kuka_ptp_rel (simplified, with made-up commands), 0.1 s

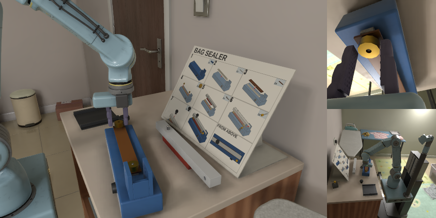R joints -4 8 -15 125 -12 56 79, 411 -62 79, -1 1 -100, 95 -31 -1, 32. Torso joints 414. Base. Camera 211 -688 398, 43 81 -40, 88 -48 -2

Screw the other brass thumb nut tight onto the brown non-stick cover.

PTP_REL {A1 1.01, A2 -0.08, A3 1.45, A4 0.05, A5 -0.03, A6 -0.03, A7 -10.82}
